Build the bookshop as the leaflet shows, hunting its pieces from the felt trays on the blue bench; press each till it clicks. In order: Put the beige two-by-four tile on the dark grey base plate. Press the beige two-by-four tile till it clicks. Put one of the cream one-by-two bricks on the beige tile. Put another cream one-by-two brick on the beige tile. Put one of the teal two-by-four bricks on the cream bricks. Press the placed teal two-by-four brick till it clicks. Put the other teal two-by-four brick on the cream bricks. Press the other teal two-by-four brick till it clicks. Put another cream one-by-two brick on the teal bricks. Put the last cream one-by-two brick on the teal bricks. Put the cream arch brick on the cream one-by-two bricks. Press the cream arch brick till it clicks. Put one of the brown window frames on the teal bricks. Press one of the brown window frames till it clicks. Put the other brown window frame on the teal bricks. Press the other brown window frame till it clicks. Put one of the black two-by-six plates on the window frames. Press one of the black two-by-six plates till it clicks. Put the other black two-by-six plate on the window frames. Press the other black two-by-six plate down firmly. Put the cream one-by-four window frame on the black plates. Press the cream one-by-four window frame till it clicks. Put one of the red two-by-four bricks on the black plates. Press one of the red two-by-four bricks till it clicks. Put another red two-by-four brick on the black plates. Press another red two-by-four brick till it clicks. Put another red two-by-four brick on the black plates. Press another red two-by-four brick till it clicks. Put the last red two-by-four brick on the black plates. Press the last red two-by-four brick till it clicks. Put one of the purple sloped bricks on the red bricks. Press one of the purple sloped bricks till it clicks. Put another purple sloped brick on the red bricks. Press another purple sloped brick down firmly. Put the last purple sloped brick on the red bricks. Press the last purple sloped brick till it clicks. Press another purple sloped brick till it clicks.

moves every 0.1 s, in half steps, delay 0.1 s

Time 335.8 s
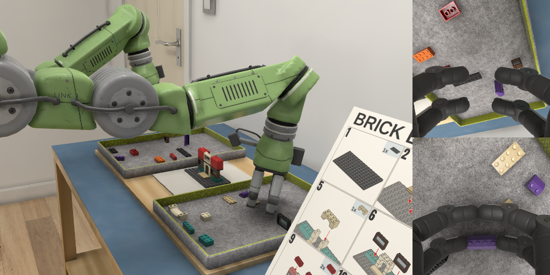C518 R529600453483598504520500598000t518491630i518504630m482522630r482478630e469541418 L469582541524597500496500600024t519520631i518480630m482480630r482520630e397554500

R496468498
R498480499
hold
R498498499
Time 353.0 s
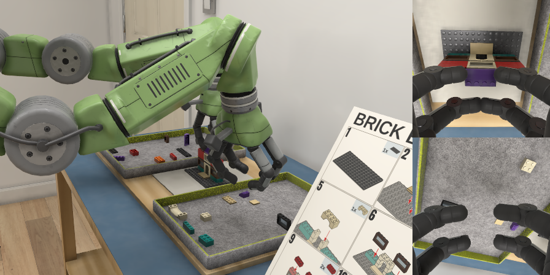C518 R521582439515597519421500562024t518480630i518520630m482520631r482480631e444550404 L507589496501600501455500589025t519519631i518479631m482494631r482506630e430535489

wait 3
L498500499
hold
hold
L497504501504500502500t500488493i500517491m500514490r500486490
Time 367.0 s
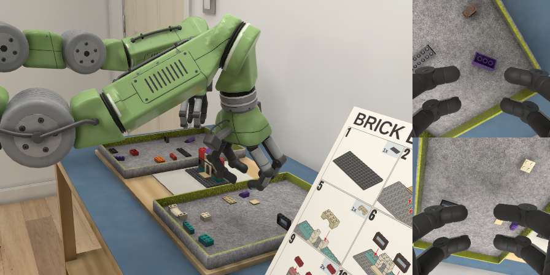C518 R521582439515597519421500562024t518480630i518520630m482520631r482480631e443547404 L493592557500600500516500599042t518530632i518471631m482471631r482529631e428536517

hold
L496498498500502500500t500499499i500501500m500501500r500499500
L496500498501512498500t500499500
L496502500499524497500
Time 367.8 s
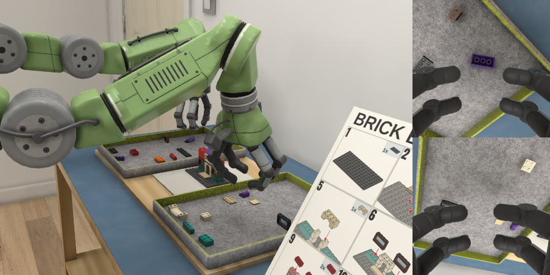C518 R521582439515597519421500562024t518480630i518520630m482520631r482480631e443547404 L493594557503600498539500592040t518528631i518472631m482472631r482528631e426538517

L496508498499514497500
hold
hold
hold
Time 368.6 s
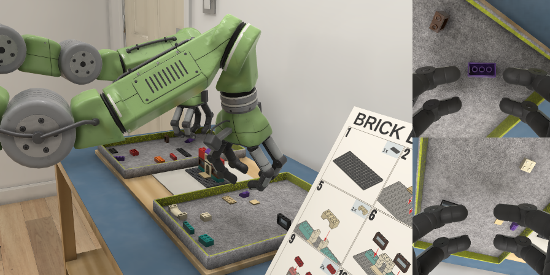C518 R521582439515597519421500562024t518480630i518520630m482520631r482480631e443547404 L493600557504600497551500586040t518528631i518472631m482472631r482528631e425541517

L498516499
hold
hold
Lt500498500i500503500m500503500r500497500
Lt500495500i500505500m500505500r500495500
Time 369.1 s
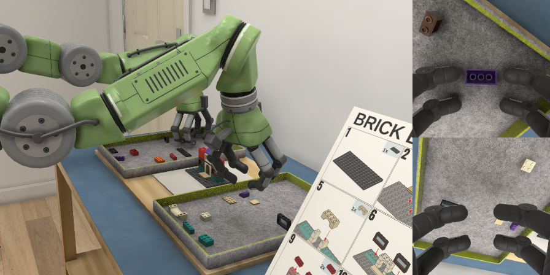C518 R521582439515597519421500562024t518480630i518520630m482520631r482480631e443547403 L493603557504600497550500586040t518528631i518472631m482472631r482528631e425543517

Li500505500m500505500r500495500
Li500505500m500505500r500495500
Lt500498500i500505500m500505500r500495500
Lt500498500i500505500m500505500r500495500
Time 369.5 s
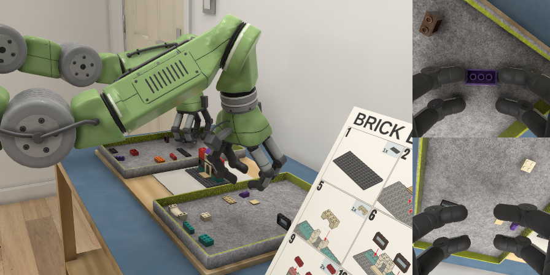C518 R521582439515597519421500562024t518480630i518520630m482520631r482480631e443547404 L493603557504600497550500586030t518523631i518477631m482477631r482523631e425543517

Lt500497500i500505500m500505500r500495500
Lt500497500i500502500m500505500r500495500
Lt500501499i500500499m500505500r500495500
Li500500499m500505500r500495500
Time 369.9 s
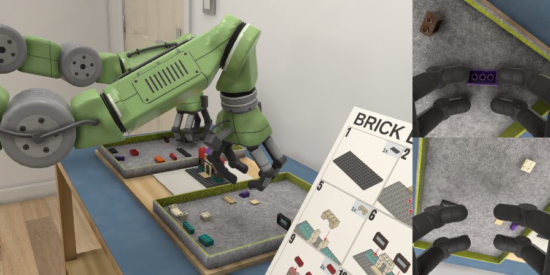C518 R521582439515597519421500562024t518480630i518520630m482520631r482480631e443547404 L493603557504600497550500586026t518522631i518480631m482482631r482517631e425543517

Lm500505500r500495500
Lt500501500m500505500r500495500
Lm500505500r500495500
Lm500505500r500495500
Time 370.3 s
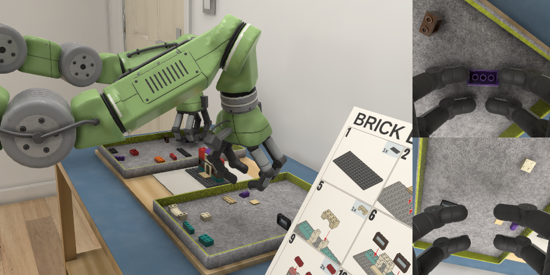C518 R521582439515597519421500562024t518480630i518520630m482520631r482480631e443547404 L493603557504600497550500586027t518523630i518480631m482488631r482512631e425543517

Lm500505500r500495500
Lm500505500r500495500
Lt500494499i500503499m500502499r500498498
Lt500492498i500507497m500505496r500495496
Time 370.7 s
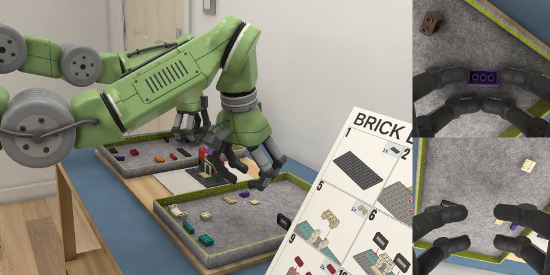C518 R521582439515597519421500562024t518480630i518520630m482520631r482480631e443547404 L493603557504600497550500586026t518523630i518481630m482493631r482506631e425543517

Lt500492500i500505500m500503499r500498499
Lt500495499i500504499m500503499r500496499
Lt500494497i500507496m500506497r500493497
Lt500492496i500511494m500509495r500490495
hold
L499496497
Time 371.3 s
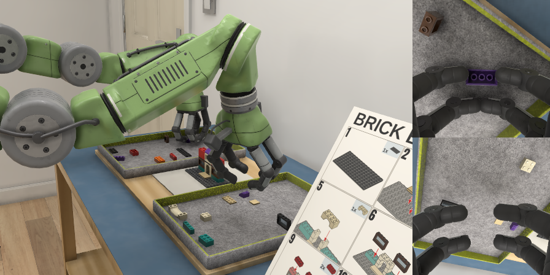C518 R521582439515597519421500562024t518480630i518520630m482520631r482480631e443547404 L493603557504600497550500586025t518521631i518480631m482494630r482505631e425543517

L499490497i500510495r500492495
L499478497
L498468499
L498464499
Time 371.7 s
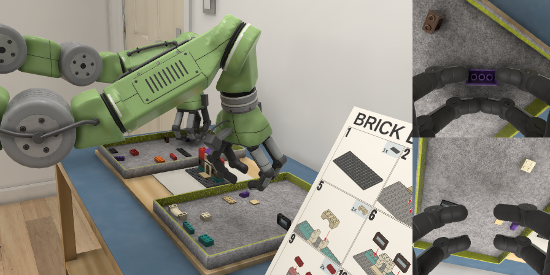C518 R521582439515597519421500562024t518480630i518520630m482520631r482480631e443547404 L493601557504600497550500586025t518520632i518479631m482494630r482505631e425542516

L498466499
L498478499
hold
hold
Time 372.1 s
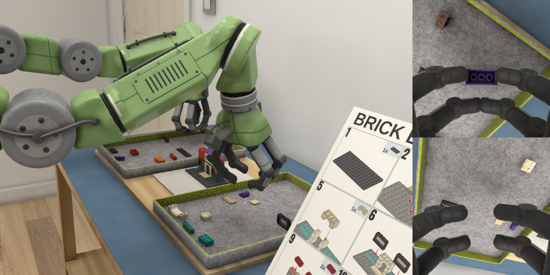C518 R521582439515597519421500562024t518480630i518520630m482520631r482480631e443547404 L493595557505600497550500586025t518520632i518479631m482494630r482505631e425540517

R493492514509494505500t500497500i500503500m500502500r500497500 L498486486488502496500
R487484534520488510500t500492500i500508500m500508500r500492500 L500470469477502493500
R481476560535478516500 L503450445459502488500
R472472580545470521500 L505438429445504485500
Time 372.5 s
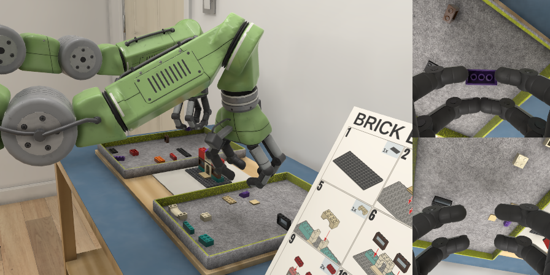C518 R520581442511596525419494558029t518477630i518522631m482522631r482478631e444546404 L493593554507599490551505586025t518520632i518479631m482494630r482505631e425538517

R469468594554466526500 L508430414433504481500
R468468603559462530500 L510428406426504478500
R466472606560460531500 L510432402422504478500
R464474610563460530500e535492511 L509436399420506477500e495498513
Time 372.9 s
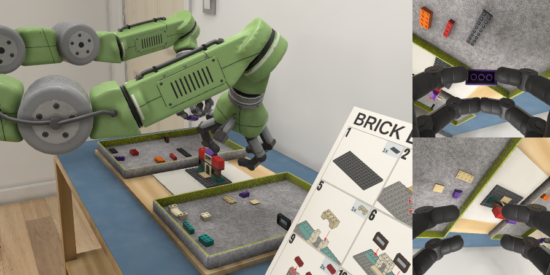C518 R513575462486582556412463531040t518472630i518528631m482528631r482473631e450542405 L495579536518585450556533576025t518520632i518479631m482494630r482505631e423530521

R463480611565460531500e529494513 L511446400420506477500e499526506
R463484611562460532500 L507456407426506478500
R467488604553466527500 L505468428441504483500
R468492594541476521500 L503478450457502487500
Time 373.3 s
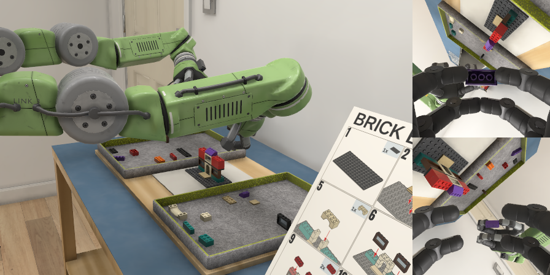C518 R505570485453546575420441486040t518472630i518528631m482528631r482472631e462540411 L498567516525545414565558549025t518520632i518479631m482494630r482505631e422533521

R469498569524488510500 L501488471476500494500
R474496547512496504500 L497494487490500497500
R484498523
R492500507500500500500
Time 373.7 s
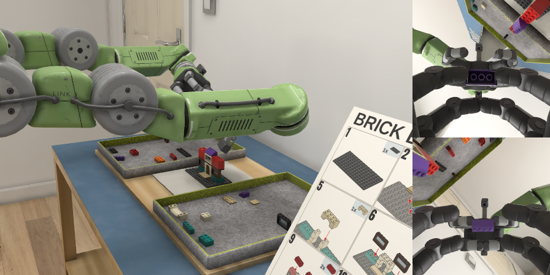C518 R500568500440526576429439465040t518472630i518528631m482528631r482472631e468540419 L499564509527526407569562537025t518520632i518479631m482494630r482505631e421534520

hold
hold
hold
hold
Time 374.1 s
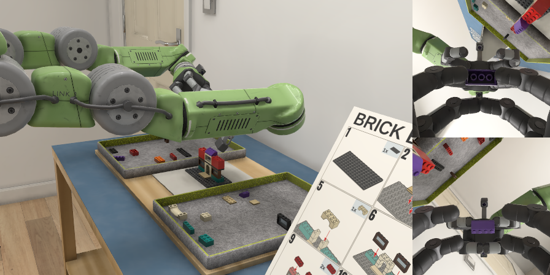C518 R499569501440526576429439465040t518472630i518528631m482528631r482472631e468540419 L499564509527525407569562537025t518520632i518479631m482494630r482505631e422534520

hold
R497496496
R497498496
hold
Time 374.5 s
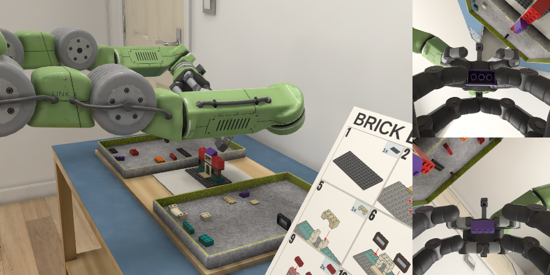C518 R499568501440526576429439465040t518472630i518528631m482528631r482472631e468541419 L499564509527525407569562537025t518520632i518479631m482494630r482505631e422534520

hold
hold
R491498513
R482498527502500501500
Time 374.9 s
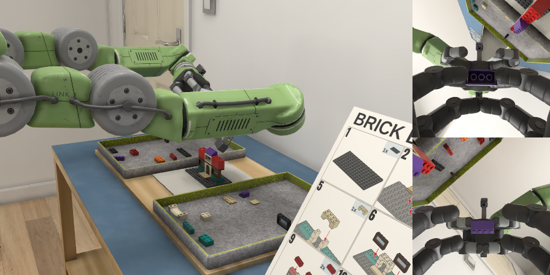C518 R499569501440526576429439465040t518472630i518528631m482528631r482472631e467541419 L499564509527525407569562537025t518520632i518479631m482494630r482505631e422534520

R479498532
R483498525
R491498513
hold
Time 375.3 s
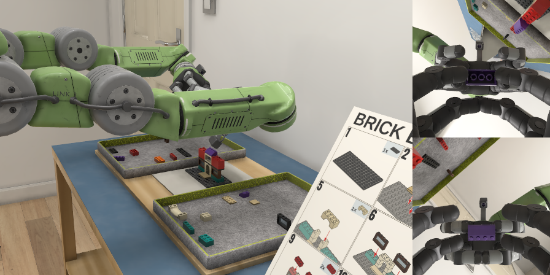C518 R496568507440525576430438465040t518472630i518528631m482528631r482472631e466541422 L499564509527525407569562537025t518520632i518479631m482494630r482505631e422534520

hold
Rt500505500i500497500m500497500r500503500
Rt500507500i500495500m500495500r500505500
Rm500495500r500505500
Rt500503500i500495500m500495500r500505500
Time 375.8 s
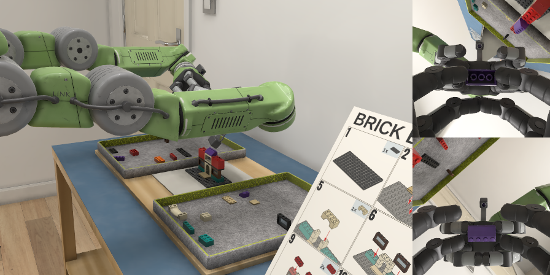C518 R496568507440525576430438465034t518476630i518526631m482526631r482474631e466541422 L499564509527525407569562537025t518520632i518479631m482494630r482505631e422534520

Ri500495500m500495500r500505500
Rt500501500i500495500m500495500r500505500
Rt500502500i500495500m500495500r500505500
Rt500503500i500495500m500499500r500500499
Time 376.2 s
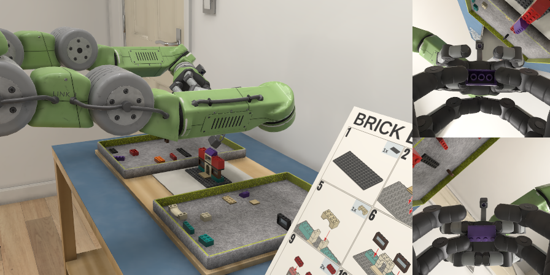C518 R496568507440525576430438465025t518479630i518520631m482521631r482480631e466541422 L499564509527525407569562537025t518520632i518479631m482494630r482505631e422534520

Rt500503500i500495500m500500499
Rt500504500i500495500m500500499
Ri500495500
Rt500503500i500495500
